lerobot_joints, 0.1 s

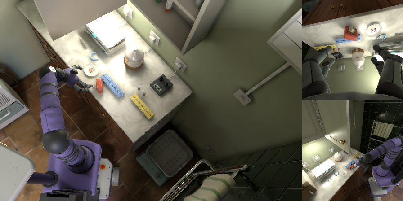R joints 0 -3 21 113 -35 65 -1, 461 10 209, 32 -46 -83, 82 58 0, 101, tips 18 -58 146, 18 58 146, -18 58 146, -18 -58 146. Torso joints 403. Camera -68 -240 1460, 33 -9 -94, 6 -99 12
{"j1.pos": 0.2, "j2.pos": -3.0, "j3.pos": 20.6, "j4.pos": 112.6, "j5.pos": -35.5, "j6.pos": 65.3, "j7.pos": -0.9, "grip.pos": 80, "thumb_x.pos": 18.4, "thumb_y.pos": -58.3, "thumb_z.pos": 146.3, "index_x.pos": 18.4, "index_y.pos": 58.4, "index_z.pos": 146.5, "middle_x.pos": -18.4, "middle_y.pos": 58.4, "middle_z.pos": 146.5, "ring_x.pos": -18.4, "ring_y.pos": -58.4, "ring_z.pos": 146.5, "t1.pos": 403.1}

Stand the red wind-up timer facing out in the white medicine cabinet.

{"j1.pos": -1.3, "j2.pos": 2.2, "j3.pos": 22.9, "j4.pos": 114.2, "j5.pos": -44.2, "j6.pos": 68.0, "j7.pos": 14.7, "grip.pos": 80, "thumb_x.pos": 18.4, "thumb_y.pos": -58.6, "thumb_z.pos": 146.3, "index_x.pos": 18.4, "index_y.pos": 58.8, "index_z.pos": 146.4, "middle_x.pos": -18.4, "middle_y.pos": 58.8, "middle_z.pos": 146.4, "ring_x.pos": -18.4, "ring_y.pos": -58.8, "ring_z.pos": 146.4, "t1.pos": 403.1}
